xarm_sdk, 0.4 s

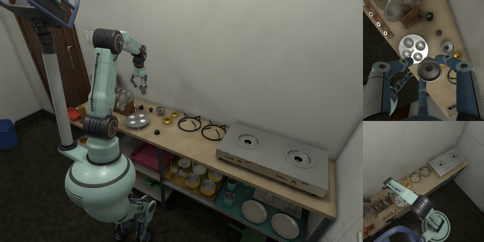R 463 170 282, 8 12 -99, 49 -87 -7, 56, tips 0 -32 145, 33 16 146, -34 17 146. Base. Camera -520 -705 917, 71 40 -58, 50 -87 1
arm.set_servo_cartesian([462.7, 170.4, 282.0, -176.1, -7.3, 28.7])
arm.set_gripper_position(333)
arm.move_thumb(0.0, -32.4, 145.0)
arm.move_index(33.1, 16.2, 146.1)
arm.move_middle(-34.2, 16.9, 146.2)
base.move(0.0, 0.0, 0.0)

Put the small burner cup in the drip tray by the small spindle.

arm.set_servo_cartesian([462.2, 170.3, 282.4, -176.2, -7.4, 28.7])
arm.set_gripper_position(243)
arm.move_thumb(0.0, -32.2, 144.9)
arm.move_index(25.1, 14.6, 144.5)
arm.move_middle(-26.3, 15.5, 144.8)
base.move(-0.4, -11.4, -0.1)
